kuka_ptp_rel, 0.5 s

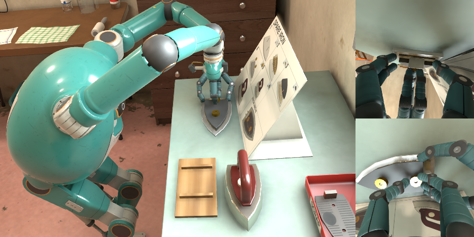R joints 158 39 -112 90 -50 71 161, 493 19 45, 1 0 -100, 7 100 0, 19, tips 0 -19 144, 12 14 144, -12 20 147. L joints 112 78 -77 110 -43 45 39, 493 51 25, -4 -79 -61, 100 0 -7, 75, tips 0 47 145, 12 -45 147, -12 -46 147. Torso joints 322. Base. Camera 495 -1163 830, -10 80 -59, 99 5 -9

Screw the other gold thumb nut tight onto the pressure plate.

R: PTP_REL {A1 -1.94, A2 0.82, A3 3.43, A4 -0.70, A5 -2.09, A6 2.52, A7 -14.72}
R: GRIP(19.0)
R: SET_thumb({thumb_x 0.0, thumb_y 1.2, thumb_z 0.1})
R: SET_index({index_x 0.0, index_y 1.1, index_z -0.5})
L: PTP_REL {A1 0.03, A2 0.04, A3 0.00, A4 0.10, A5 -0.04, A6 -0.04, A7 0.06}
L: GRIP(59.7)
